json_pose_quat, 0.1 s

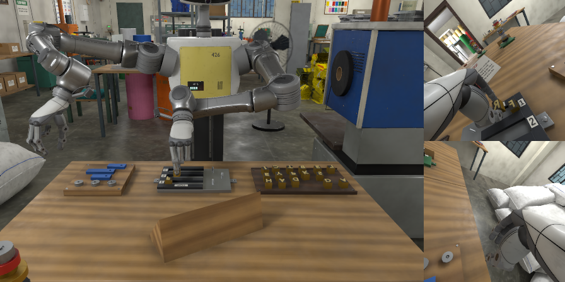R 525 -520 133, 0 0 -100, 61 -79 0, 29, tips 15 28 134, 25 73 135, 7 73 135, -11 44 72. L 581 -153 66, 16 -2 -99, -98 9 -16, 9, tips 16 -32 134, 17 -67 135, 7 -49 68, -11 -46 60. Base. Camera 1478 -184 478, -93 14 -34, 15 99 0
{"right": {"position": [0.525, -0.520, 0.133], "rotation": [0.002, -0.947, -0.321, -0.001], "gripper": 0.029, "thumb": [0.015, 0.028, 0.134], "index": [0.025, 0.073, 0.135], "middle": [0.007, 0.073, 0.135], "ring": [-0.011, 0.044, 0.072]}, "left": {"position": [0.581, -0.153, 0.066], "rotation": [0.053, -0.671, 0.738, -0.059], "gripper": 0.009, "thumb": [0.016, -0.032, 0.134], "index": [0.017, -0.067, 0.135], "middle": [0.007, -0.049, 0.068], "ring": [-0.011, -0.046, 0.060]}, "base": [0.000, 0.000, 0.000]}

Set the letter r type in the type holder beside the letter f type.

{"right": {"thumb": [0.014, 0.028, 0.134], "index": [0.026, 0.073, 0.135]}, "left": {"position": [0.582, -0.153, 0.057], "rotation": [0.053, -0.671, 0.737, -0.065], "gripper": 0.000, "thumb": [0.016, -0.046, 0.130], "index": [0.019, -0.055, 0.131], "middle": [0.007, -0.048, 0.068]}}
